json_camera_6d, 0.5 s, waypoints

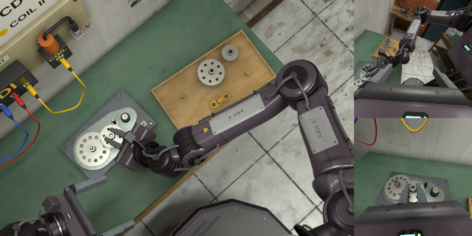R -172 48 1307, -71 -28 65, 48 -86 16, 17. L -132 179 1041, 80 -28 52, 54 71 -45, 110. Camera 1366, 0 -18 -98
{"right": {"position": [-0.172, 0.048, 1.307], "rotation": [-0.517, -0.428, -0.741, 0.484, -0.860, 0.158], "gripper": 0.017}, "left": {"position": [-0.132, 0.179, 1.041], "rotation": [0.241, -0.647, -0.723, 0.544, 0.707, -0.452], "gripper": 0.110}}

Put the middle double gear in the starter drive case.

{"right": {"position": [-0.171, 0.050, 1.319], "rotation": [-0.519, -0.427, -0.740, 0.485, -0.860, 0.156], "gripper": 0.000}, "left": {"position": [-0.132, 0.179, 1.041], "rotation": [0.242, -0.647, -0.723, 0.544, 0.707, -0.451], "gripper": 0.110}}
